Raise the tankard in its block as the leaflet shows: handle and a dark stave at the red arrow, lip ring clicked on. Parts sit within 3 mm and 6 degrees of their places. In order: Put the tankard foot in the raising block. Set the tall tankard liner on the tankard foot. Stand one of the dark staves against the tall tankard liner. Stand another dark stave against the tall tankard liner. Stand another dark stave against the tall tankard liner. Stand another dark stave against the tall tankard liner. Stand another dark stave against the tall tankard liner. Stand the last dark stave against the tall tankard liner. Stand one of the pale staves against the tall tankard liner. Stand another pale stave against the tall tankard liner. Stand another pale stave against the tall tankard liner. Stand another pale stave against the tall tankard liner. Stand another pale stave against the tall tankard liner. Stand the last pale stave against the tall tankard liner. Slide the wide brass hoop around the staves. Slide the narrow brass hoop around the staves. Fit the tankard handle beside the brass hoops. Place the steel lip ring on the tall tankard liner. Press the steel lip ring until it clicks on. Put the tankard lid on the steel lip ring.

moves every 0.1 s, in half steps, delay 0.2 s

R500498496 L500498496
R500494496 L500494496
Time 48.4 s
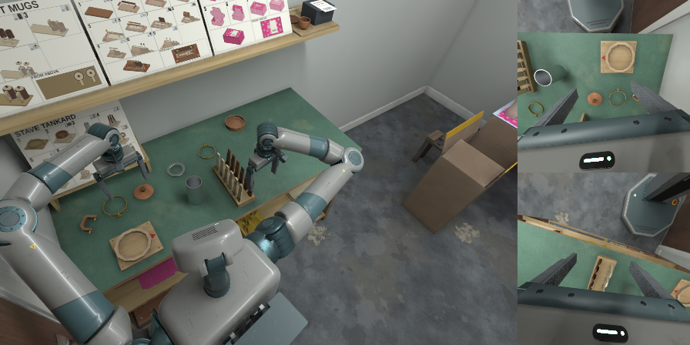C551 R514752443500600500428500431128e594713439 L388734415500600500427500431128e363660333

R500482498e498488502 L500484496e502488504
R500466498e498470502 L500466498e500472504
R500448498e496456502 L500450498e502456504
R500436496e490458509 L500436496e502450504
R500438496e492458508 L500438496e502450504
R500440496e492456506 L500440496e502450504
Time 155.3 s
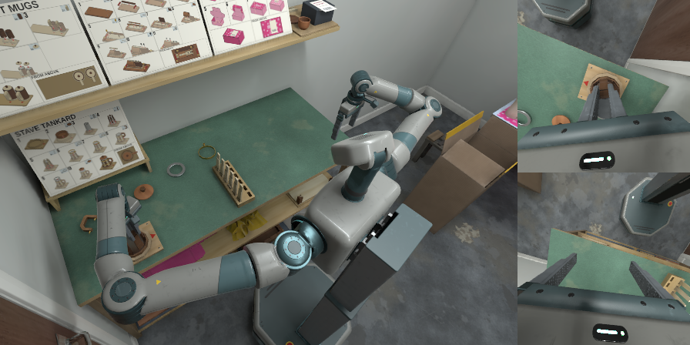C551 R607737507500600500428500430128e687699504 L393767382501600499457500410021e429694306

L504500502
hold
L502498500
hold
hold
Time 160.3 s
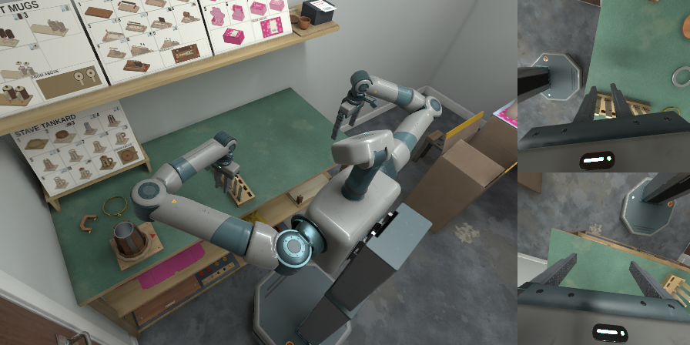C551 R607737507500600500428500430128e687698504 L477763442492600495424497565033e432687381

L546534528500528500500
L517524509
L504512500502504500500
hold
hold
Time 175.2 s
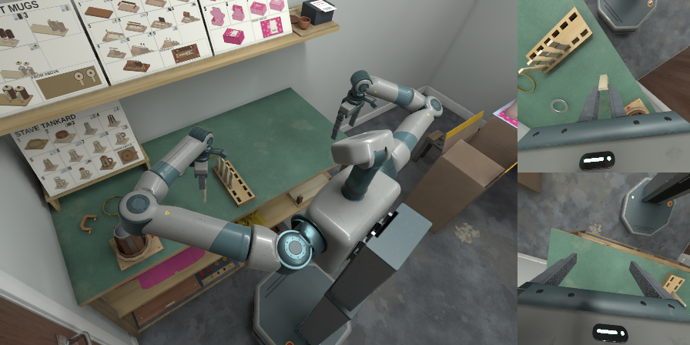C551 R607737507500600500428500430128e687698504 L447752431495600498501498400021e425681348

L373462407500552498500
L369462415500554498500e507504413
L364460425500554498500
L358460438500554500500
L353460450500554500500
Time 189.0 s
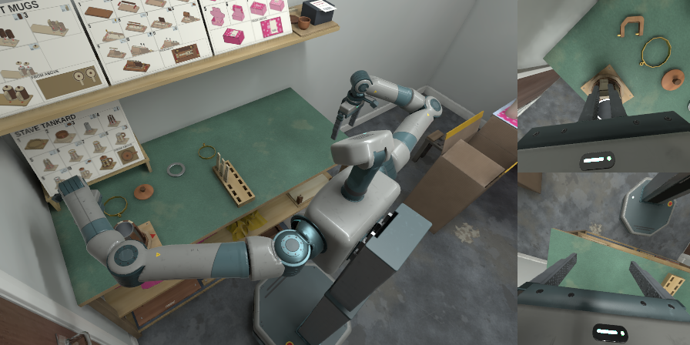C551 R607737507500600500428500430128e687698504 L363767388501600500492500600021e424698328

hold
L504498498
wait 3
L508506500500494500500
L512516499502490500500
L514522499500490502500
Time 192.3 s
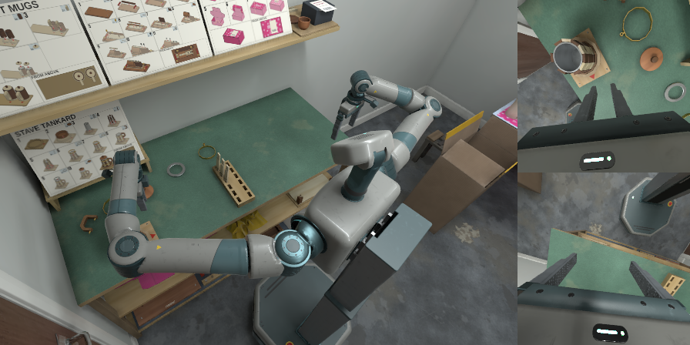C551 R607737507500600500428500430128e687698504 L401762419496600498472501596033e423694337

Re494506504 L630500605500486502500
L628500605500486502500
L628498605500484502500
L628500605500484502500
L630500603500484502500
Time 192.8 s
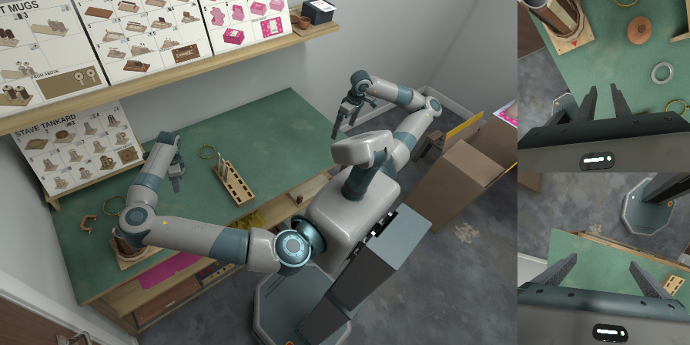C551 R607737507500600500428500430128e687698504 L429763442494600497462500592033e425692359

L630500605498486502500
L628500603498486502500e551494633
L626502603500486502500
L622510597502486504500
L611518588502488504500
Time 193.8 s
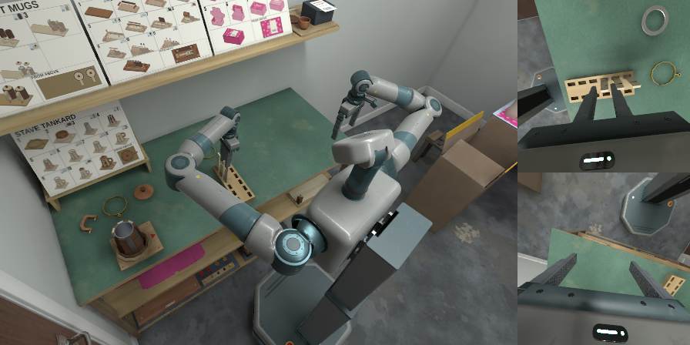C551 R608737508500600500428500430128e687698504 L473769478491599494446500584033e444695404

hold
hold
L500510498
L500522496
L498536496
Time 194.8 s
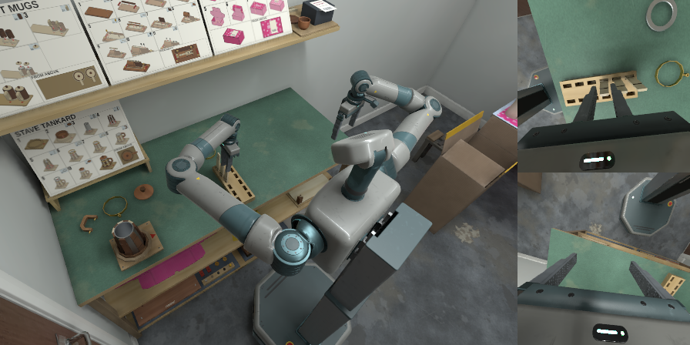C551 R607737507500600500428500430128e687698504 L473778478491599494446500584033e444700404

hold
hold
L500498496500500502467
hold
hold
hold
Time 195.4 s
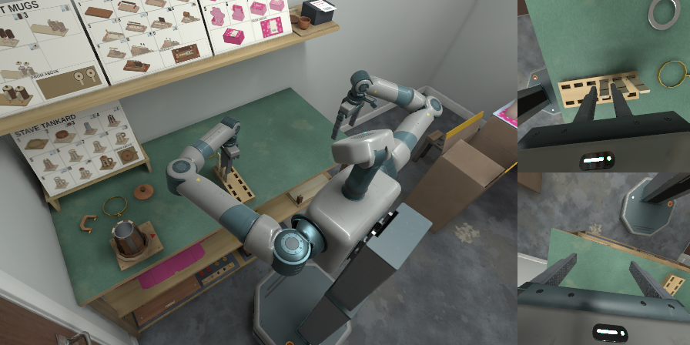C551 R607737507500600500428500430128e687698504 L472779478491599494446500584021e444701404

hold
hold
hold
L498498498
hold
L496498498
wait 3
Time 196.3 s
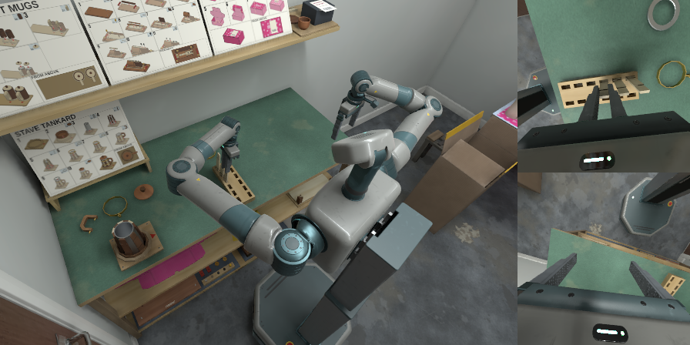C551 R607737507500600500428500430128e687698504 L472779478491599494446500584021e444701404

L500484496
L500466496
L500436496
L495418490
L476418461502496498500e476454461
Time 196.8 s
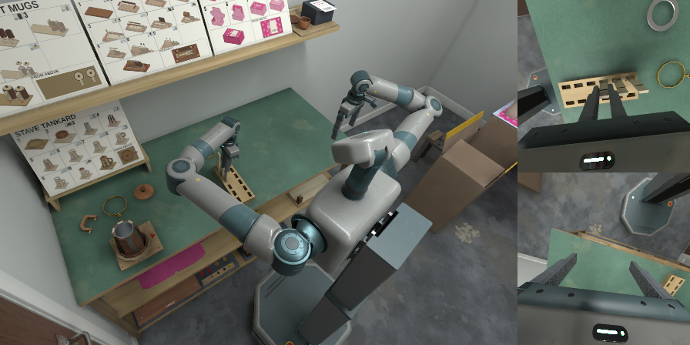C551 R607737507500600500428500430128e687698504 L472776478490599495446499584021e444698404

L452436425502490498500e454462424
L430460386502486498500e433478383
L414480365502484498500e430492364
L408492355502482496500e433498347
L408496353502482496500
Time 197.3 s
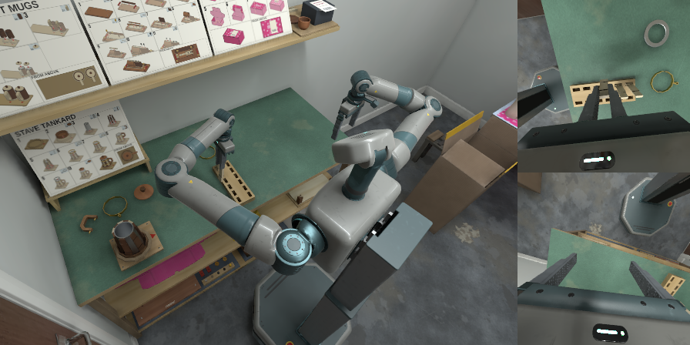C551 R607737507500600500428500430128e687698504 L463763465491600496441498581021e434691386

L408496353502482496500
L408496353502482498500
L408494355502482498500
L408496355502482498500e489506340
L408496353502482498500e501502342
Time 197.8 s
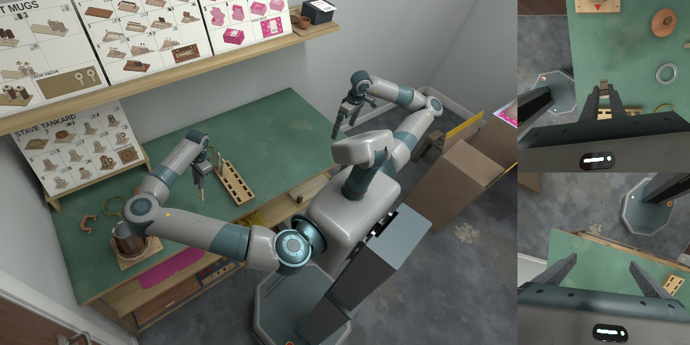C551 R607737507500600500428500430128e687698504 L443762434494600498431498572021e424692350

Re492508506 L406496353502482498500
L406494355502482498500
L408494355500482496500
L408496355500482498500
L408496355502482498500
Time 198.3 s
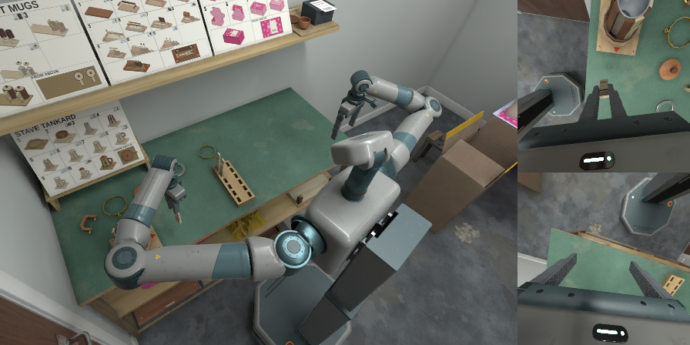C551 R607736507500600500428500430128e687698504 L423761403496600499422498562021e426693316

L404494357502482498500
L400494361502482498500
L389494374502482498500
L376496397500482498500
L361496448500486500500e486492531
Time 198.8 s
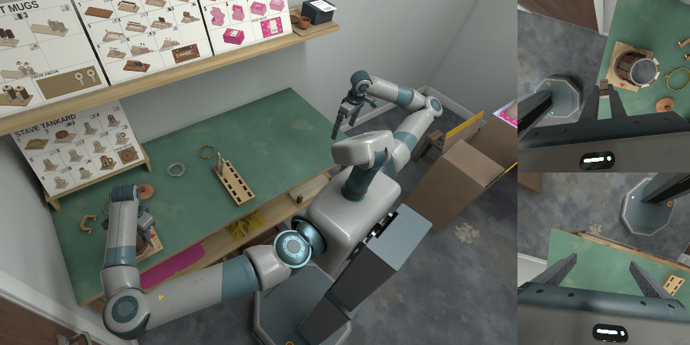C551 R607737507500600500428500430128e687698504 L402760373499600500414499551021e434697292

L358498500500490500500
L384510544
L425526562498496504500
L469536560
L497536546
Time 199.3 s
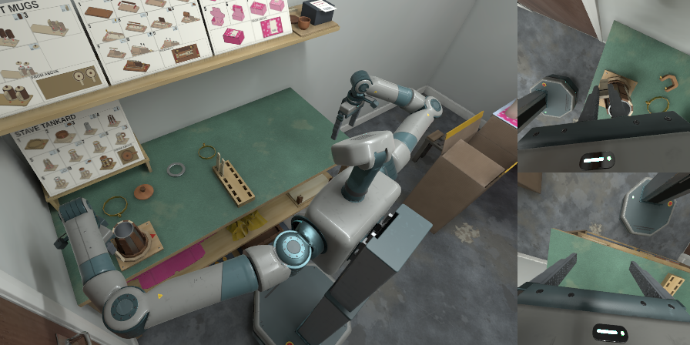C551 R607737507500600500428500430128e687698504 L374761367502600501410502544021e429696304

L508524528
hold
hold
hold
hold
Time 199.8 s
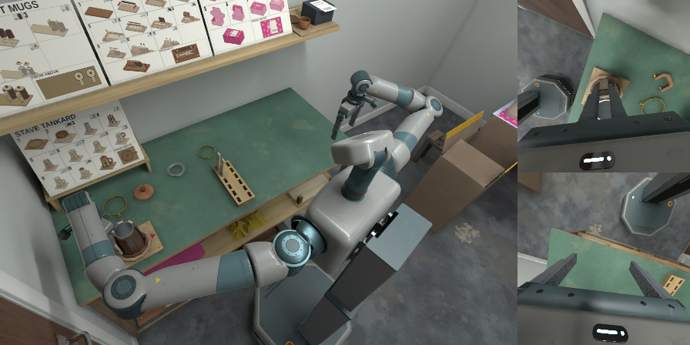C551 R607736507500600500428500430128e687698504 L372767374500600501410500543021e427698309

hold
hold
L504498500
L506498500
hold
hold
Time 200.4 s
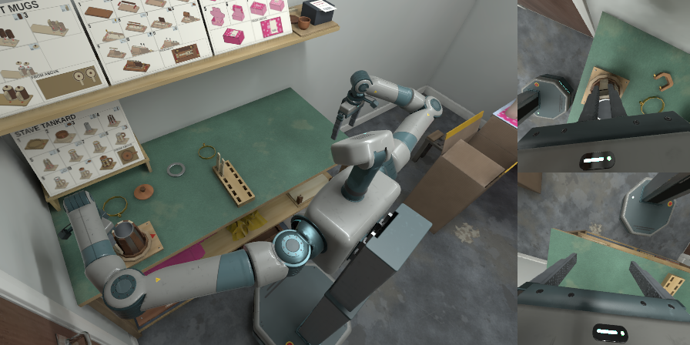C551 R607737507500600500428500430128e687698504 L372767375500600501410500543021e427698309

hold
L504506504
L506516508498500500500
L509522512
L507520510
L504518506
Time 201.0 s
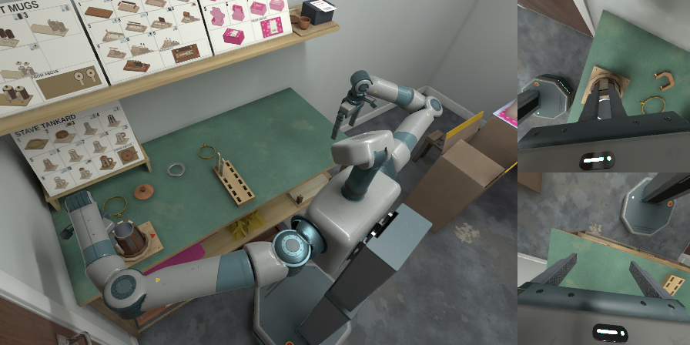C551 R607737507500600500428500430128e687698504 L373769376500600500410500543021e427699310

L502520500
L502520498
L502520498
hold
hold
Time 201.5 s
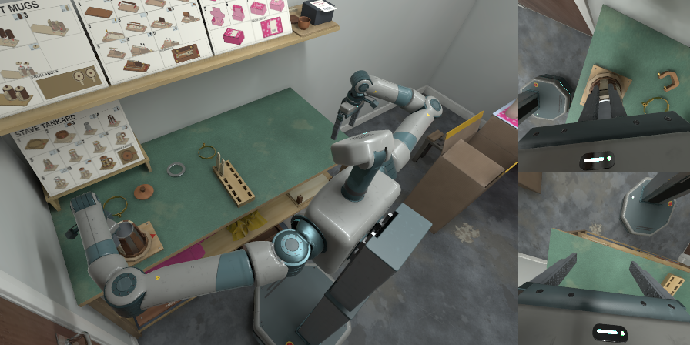C551 R607737507500600500428500430128e687698504 L374774377500600500410500543021e427700311

hold
L502500498500500500510
L502500498500500500508
L502498498
L502486498
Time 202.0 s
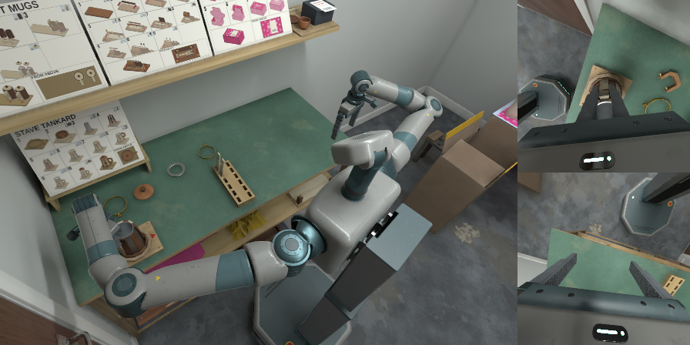C551 R607737507500600500428500430128e687698504 L374775377500600500410500543030e427701311

L502472498
L500450498e500476504
L506436502
L529438522500502500500
L559454547498504502500
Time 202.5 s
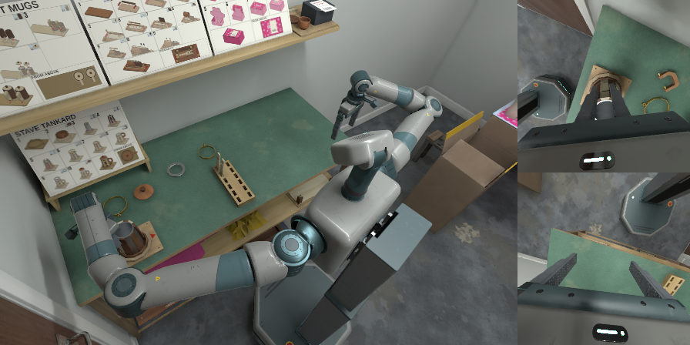C551 R607737507500600500428500430128e687698504 L374770377500600500410500543029e427698310

L586478573498506502500
L603496588496508502500
L612506598496510502500e489498547
L614510600496510502500e485496563
L609508592498508500500e487492563
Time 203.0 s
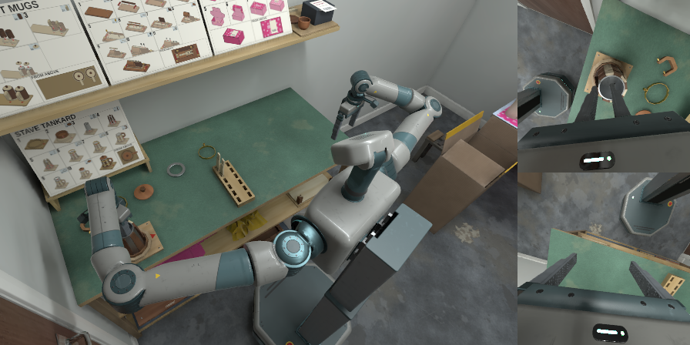C551 R607737507500600500428500430128e687698504 L388763389498600498411499546029e426696315

L601508583498508500500
L578506564
L555504545498504500500
L529502522
hold
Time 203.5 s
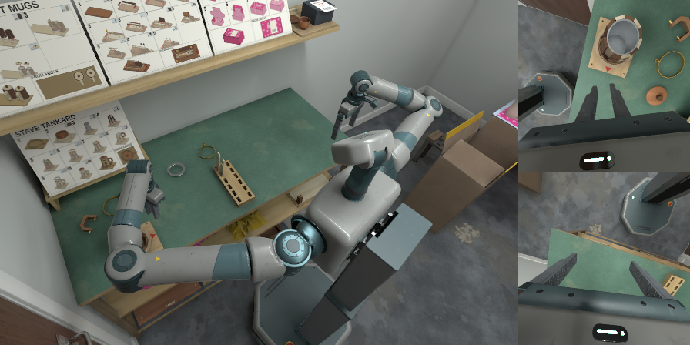C551 R607737507500600500428500430128e687698504 L409765408496600496414499551029e424695326

hold
hold
hold
hold
L500498498
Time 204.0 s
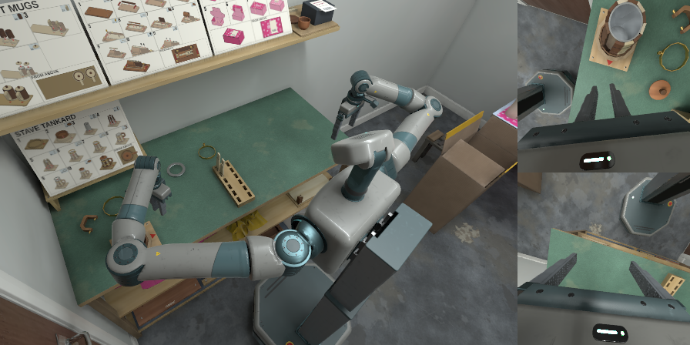C551 R607737507500600500428500430128e687698504 L412766410496600495414499552029e424695328

L498500498
hold
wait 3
B502502491
B506505475
B510510457
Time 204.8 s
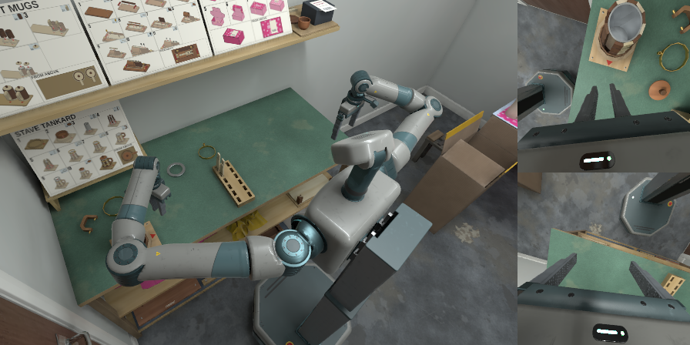C551 R607737507500600500428500430128e688698503 L411766410497600495414499552029e423695329

B514513444
B516515435
L500498496 B517515431
B516514432
B514512440
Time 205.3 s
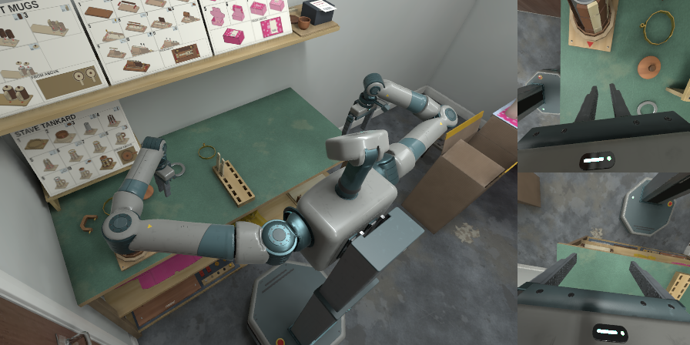C551 R623737502500600500417500444128e703698481 L413766441496600496425499566029e409695363

B511510453
B507507470
hold
hold
hold
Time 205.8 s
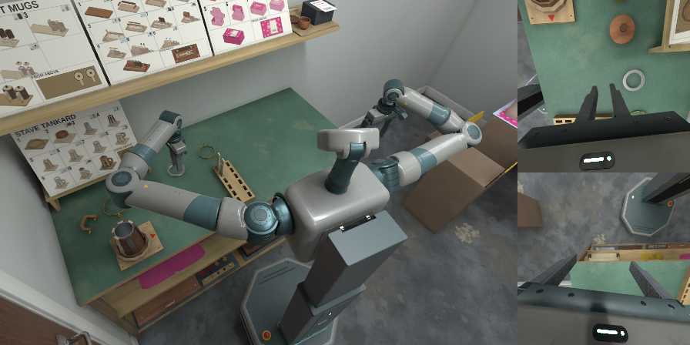C551 R637737495500600500409500459128e711698463 L420766470495600497437500578029e403695389

hold
hold
hold
hold
hold
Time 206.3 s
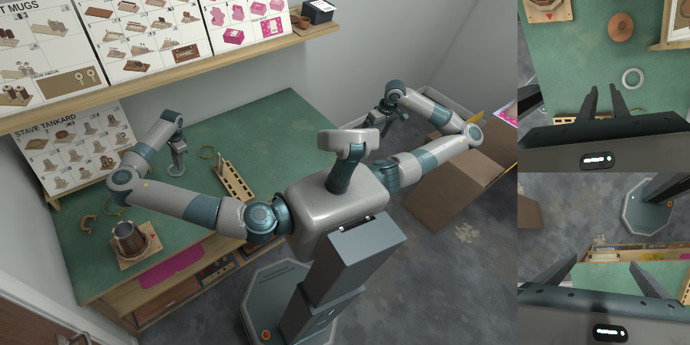C551 R637737494500600500409500459128e711698464 L420766469495600497437499578029e404695388

hold
L520496505500502500504
L543496516
L584494531498506502500
L619492546498508504500
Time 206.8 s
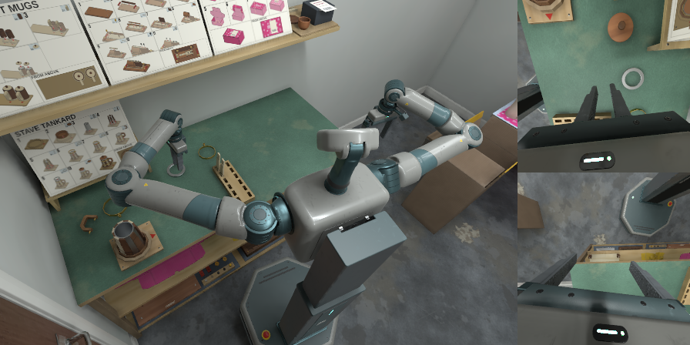C551 R637737494500600500409500459128e711698464 L421766470495600497437499578033e404695390

L647490554496510504500e540488612
L660492559496510504500e553486627
L660498559498510502500e563488631
L647508554498508502500
L608522538498506500500
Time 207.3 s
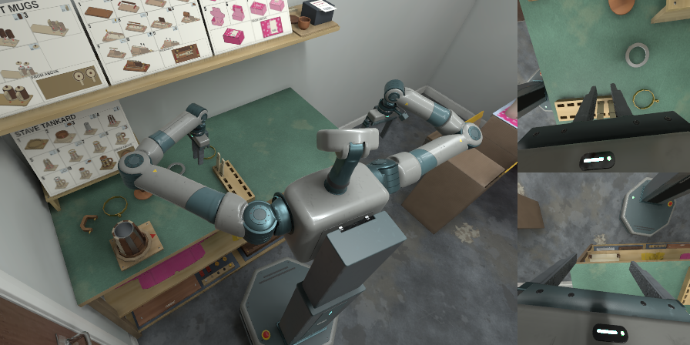C551 R637737495500600500409500459128e711698464 L448764481492600495442499582033e413693412

L565530522500504500500
L527526509
hold
hold
hold
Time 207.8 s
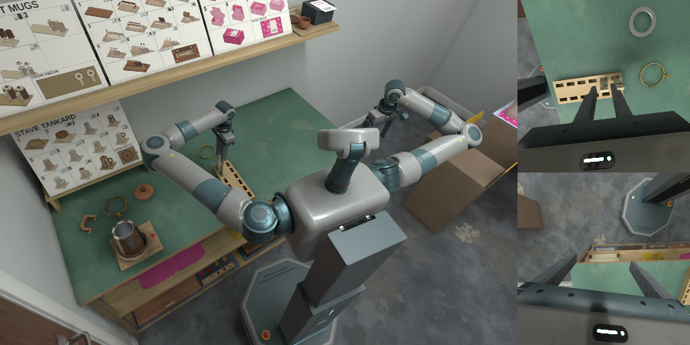C551 R637737495500600500409500459128e711698464 L467769488491599495445499584033e420695424

hold
L500510496498500500500
L498524496
L496538494
L496542496
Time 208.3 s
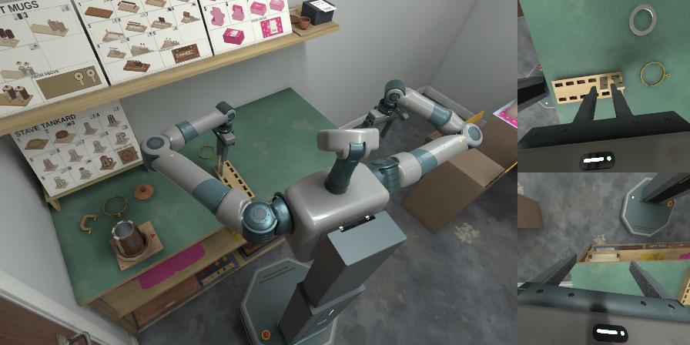C551 R637737495500600500409500459128e711698464 L467770488491599494445500584033e420696425

L496538494
L496534494
L498520496
L498510496
hold
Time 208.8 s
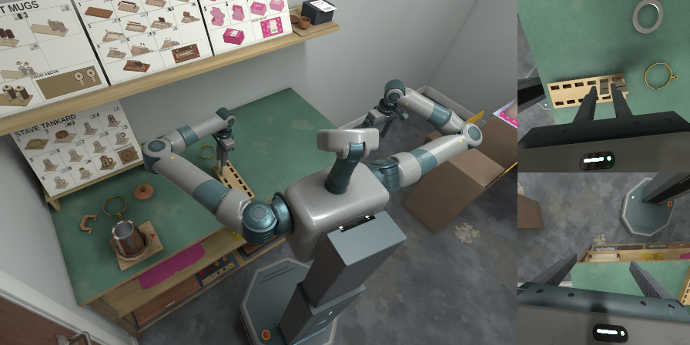C551 R637737495500600500409500459128e711698464 L466778487491599494445500584033e420701425

hold
L500498498500502500467
hold
hold
hold
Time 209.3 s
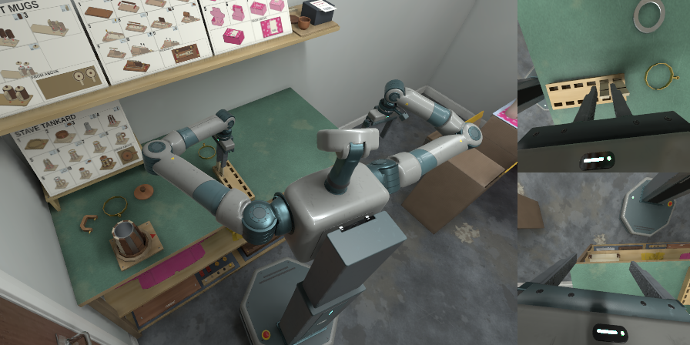C551 R637737495500600500409500459128e711698464 L466779487491599494446500584021e420701425

hold
hold
L498484498
L498468498
L498438496e500460498
L497420490500496500500
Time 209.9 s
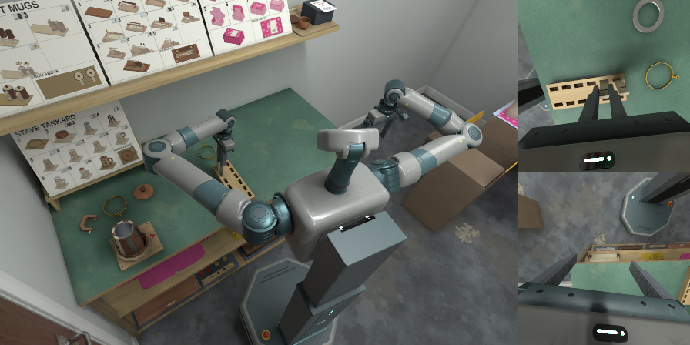C551 R637737495500600500409500459128e711698464 L466777487491599494446500584021e420700425

L486418459502486500500
L470436422502472500500
L451462382504460500500
L442480359506452500500
L437492347506448500500
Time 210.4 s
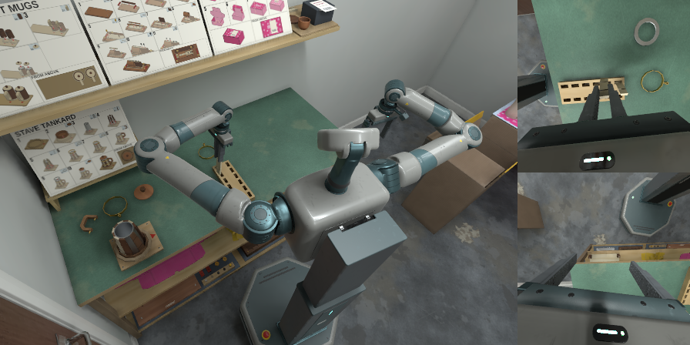C551 R638737495500600500409500459128e711698464 L462763477491599495435498576021e414692414

L439494345504446498500
L439496345502446498500e455504332
L439496345502446498500
L439496345504446500500
L439496345504446500500
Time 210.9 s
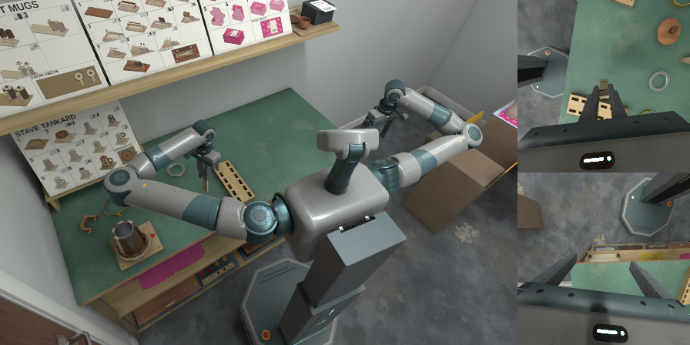C551 R637737494500600500409500459128e711698464 L449762445494600497411496546021e402693379

L437496345504446498500
L433496347502446498500
L426496352502446498500
L418494358502446498500
L406496365502446498500
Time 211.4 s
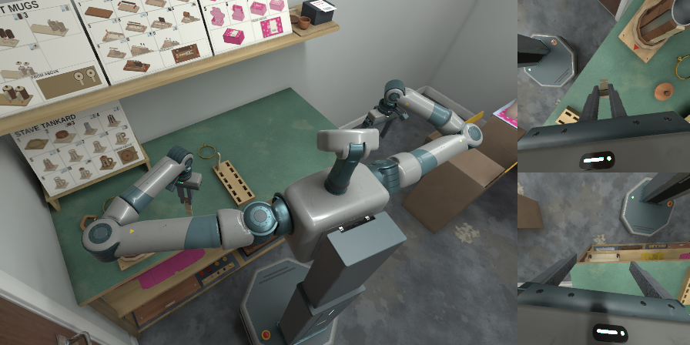C551 R637737494500600500409500459128e711698464 L435761412496600498400496507021e404698335

L399496371502446498500e577534341
L389496380502448500500e575534368
L384496388502448500500
L376496397502450500500
L377498409500452500500e541510446
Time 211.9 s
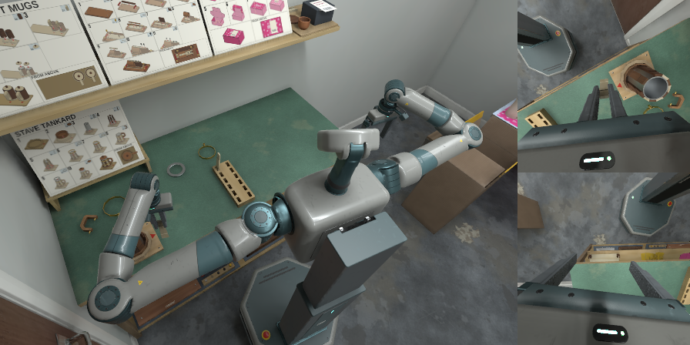C551 R637737494500600500409500459128e711698464 L413760386499600500405499468021e420705302

L390512438500462500500e519508477
L412528471500474500500
L440538501500486502500
L463536516
L483524517
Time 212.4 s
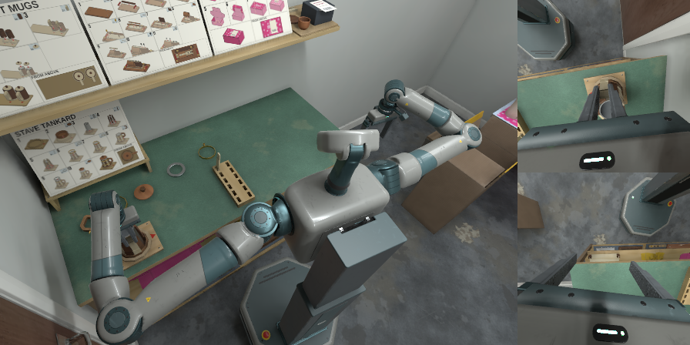C551 R637737494500600500409500459128e711699465 L391764374501600501417501444021e424707296

hold
hold
hold
hold
hold
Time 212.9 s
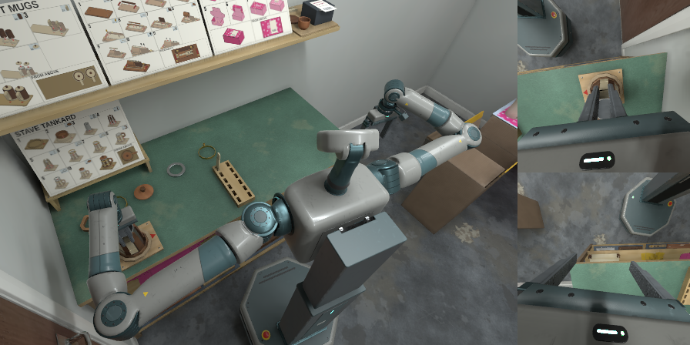C551 R637737494500600500409500459128e711699465 L389767376499600501417500443021e423706298

hold
L502498502
L504498502
hold
hold
hold
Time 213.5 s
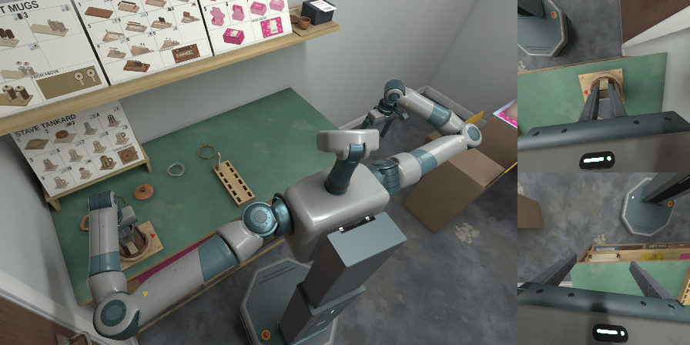C551 R637737494500600500409500459128e711699465 L389767376499600500417500444021e423706298

L500508502
L498518504502498498500
L496522506
L496520506
L498518502
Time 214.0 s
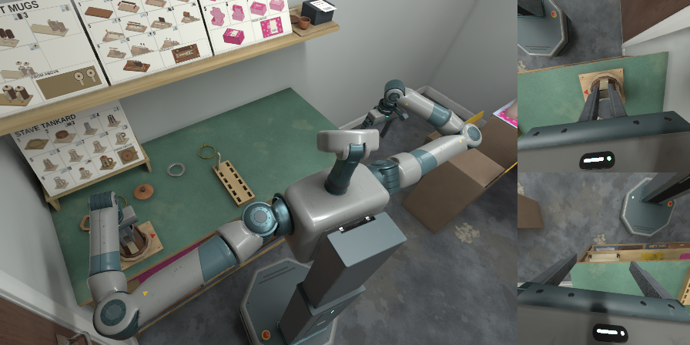C551 R637737494500600500409500459128e711699465 L389769377500600501418501443021e422706299

L500520500
L502520498
L502520498
hold
L500506498
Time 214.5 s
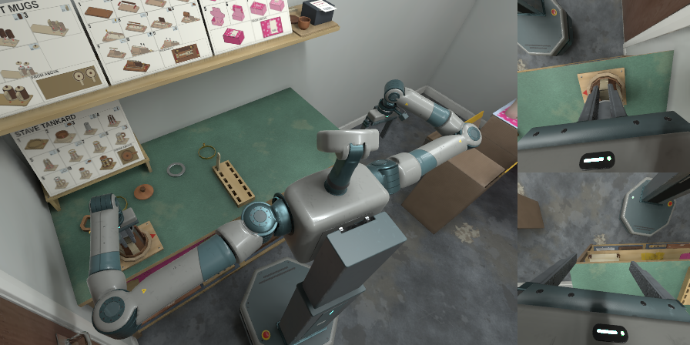C551 R637737494500600500409500459128e711699465 L388774378500600501418501443021e422706299

hold
hold
L500500500500500500510
L500500500500500500508
hold
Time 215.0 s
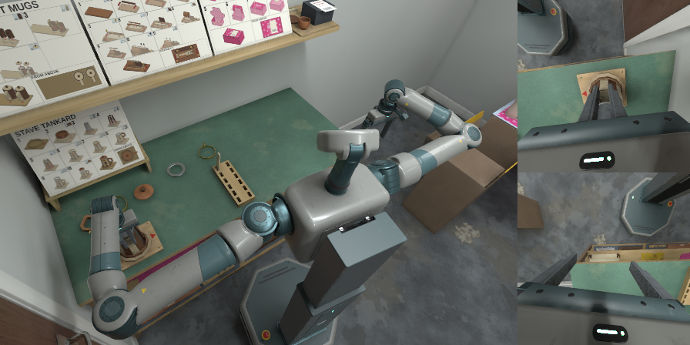C551 R637737494500600500409500459128e711699465 L388775378501600501418501443031e422705299

L502498498
L502492498
L504480498
L504462498e502506498
L504442496e498506504
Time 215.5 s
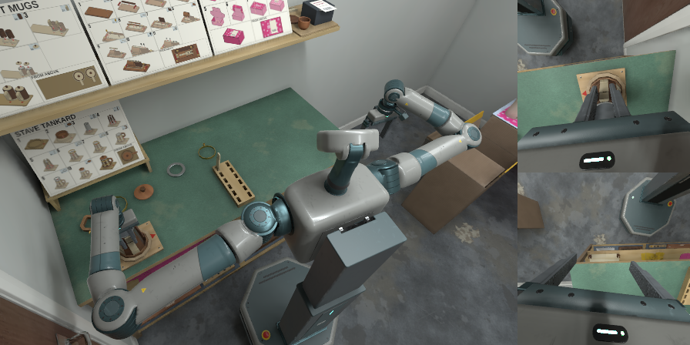C551 R637737494500600500409500459128e711699465 L388774378501600501418501443029e422705299

L513434515500508502500
L533442548498520502500
L557462589498536502504
L575480620496546502500
L584494636496552502500
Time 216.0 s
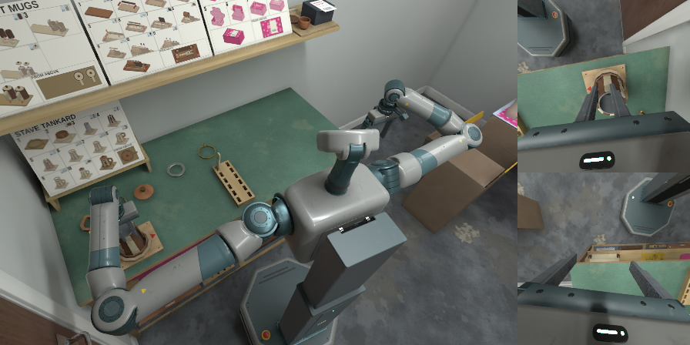C551 R637736494500600500409500459128e711698465 L392763384499600501413500451033e419705304

L588498641498554502500
L588500641498554502500
L588500639498554502500
Re500500498 L588500639498554502500e455474661
L588500641498554502500e465472668
